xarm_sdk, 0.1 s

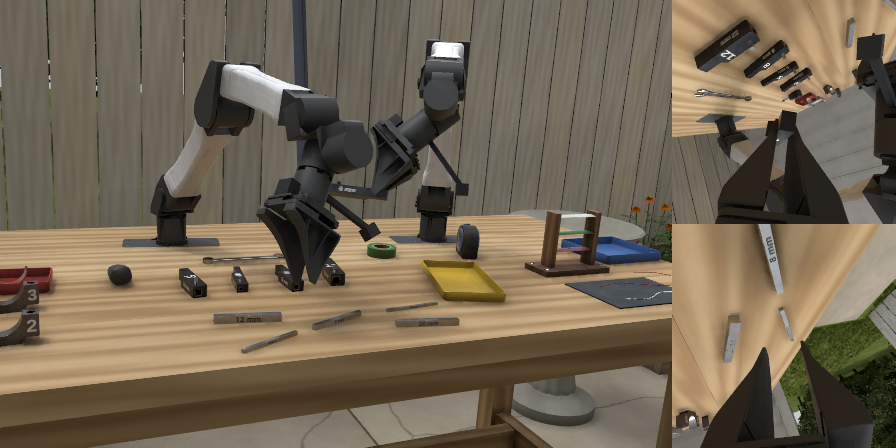R 564 -122 76, 48 -36 -80, 82 51 26, 32. L 393 41 174, -5 -77 -63, 74 -46 50, 12. Camera 1465 -336 360, -94 27 -21, 26 96 5
right.set_servo_cartesian([563.7, -122.1, 76.4, 161.9, 33.0, 112.1])
right.set_gripper_position(359)
left.set_servo_cartesian([393.3, 40.5, 173.5, 141.8, 36.5, 33.2])
left.set_gripper_position(132)

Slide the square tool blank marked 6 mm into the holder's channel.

right.set_servo_cartesian([585.5, -109.9, 80.1, 157.8, 35.5, 108.5])
right.set_gripper_position(360)
left.set_servo_cartesian([391.8, 38.9, 176.7, 140.1, 36.1, 30.9])
left.set_gripper_position(19)
